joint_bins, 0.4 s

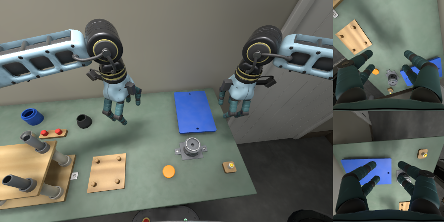R joints 110 58 -109 115 -81 84 53, 431 -225 152, -1 0 -100, -100 -2 1, 44, tips 19 -33 131, 19 27 130, -19 28 130, -19 -28 130. L joints 97 40 -90 111 -83 93 46, 422 113 174, -1 1 -100, 90 -43 -1, 65, tips 19 40 131, 19 -41 131, -19 -41 131, -19 41 131. Torso joints 704. Base. Camera 128 -3 556, 60 -2 -80, -4 -100 0

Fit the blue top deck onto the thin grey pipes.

106 96 120 61 129 108 90 160 128 110 131 128 154 133 128 155 133 128 101 133 115 71 119 60 117 115 158 159 128 128 128 128 128 128 128 128 128 128 128 128 127 128 128 128
